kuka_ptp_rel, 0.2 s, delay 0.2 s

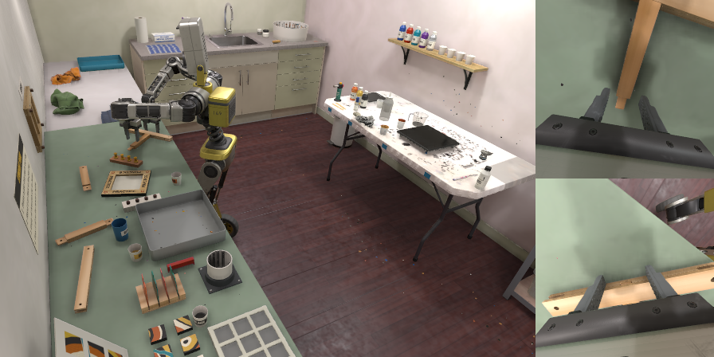R joints 99 21 -122 102 -87 60 -6, 407 -74 15, 0 0 -100, -99 12 0, 70. L joints 96 31 -109 102 92 -73 -26, 430 111 60, 0 0 -100, -100 10 0, 52. Torso joints 436. Base. Camera -621 1812 1097, 12 -82 -56, -98 -19 6

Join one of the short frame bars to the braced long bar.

R: PTP_REL {A1 -0.01, A2 0.10, A3 -0.02, A4 0.06, A5 -0.06, A6 -0.05, A7 -0.02}
L: PTP_REL {A1 1.62, A2 7.71, A3 -0.98, A4 -0.20, A5 0.41, A6 -0.96, A7 -1.62}
